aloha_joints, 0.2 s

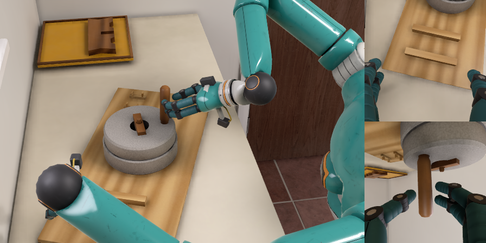R joints 147 56 -104 134 -125 102 -143, 532 -141 166, 85 -31 -43, 35 94 -1, 28, tips 0 -23 145, 12 23 147, -12 22 146. L joints 104 57 -42 58 -76 93 -147, 662 190 125, 6 -56 -82, -99 -11 -1, 126, tips 0 75 145, 12 -75 147, -12 -74 147. Torso joints 361. Base. Camera 394 862 878, 9 -79 -61, -99 -11 0
[1.810, 0.996, -0.727, 1.017, -1.334, 1.628, -2.562, 1.00, 0.000, 0.075, 0.145, 0.012, -0.075, 0.147, -0.012, -0.074, 0.147, 2.569, 0.980, -1.814, 2.344, -2.188, 1.779, -2.493, 0.22, 0.000, -0.023, 0.145, 0.012, 0.023, 0.147, -0.012, 0.022, 0.146, 0.361, 0.000, 0.000, 0.000]

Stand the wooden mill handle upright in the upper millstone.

[1.811, 0.995, -0.727, 1.016, -1.334, 1.628, -2.562, 1.00, 0.000, 0.076, 0.145, 0.012, -0.075, 0.146, -0.012, -0.074, 0.147, 2.688, 0.937, -1.745, 2.377, -2.006, 1.832, -2.456, 0.52, 0.000, -0.045, 0.145, 0.012, 0.045, 0.147, -0.012, 0.044, 0.146, 0.361, 0.000, 0.000, 0.000]
